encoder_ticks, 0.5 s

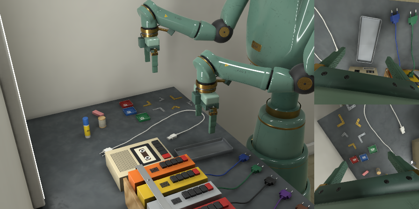R joints 25 -7 13 91 108 147 106, 448 -271 1011, 0 0 -100, 0 100 0, 110. L joints 11 -1 -34 90 47 -122 77, 344 56 912, 0 0 -100, 0 100 0, 110. Torso joints 528. Base. Camera 757 1024 1548, -22 -85 -48, -96 26 -3
2328,1969,2194,3085,3276,3725,3258,110,2174,2034,1657,3068,2580,659,2923,110,528,0,0,2048

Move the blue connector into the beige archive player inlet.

2331,1983,2176,3114,3239,3795,3214,110,2170,2027,1667,3100,2587,620,2937,110,482,0,0,2048
